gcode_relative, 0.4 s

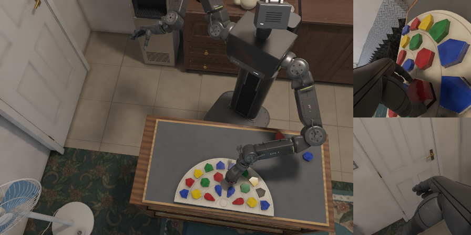R 395 -459 468, 84 -10 -53, -15 -99 -6, 81, tips 13 -10 103, 18 89 104, 3 90 105, -11 90 102, -24 88 86. L 569 239 57, 10 24 -97, -93 37 0, 28, tips 12 -10 104, 13 -64 105, 6 -38 53, -8 -35 47, -18 -34 43. Base. Camera 962 266 1570, -30 -28 -91, -60 80 -5

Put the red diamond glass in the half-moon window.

T2 G91 G1 X-0.9 Y0.7 Z-1.9 A-0.4 B-0.2 C0.0 S12.8
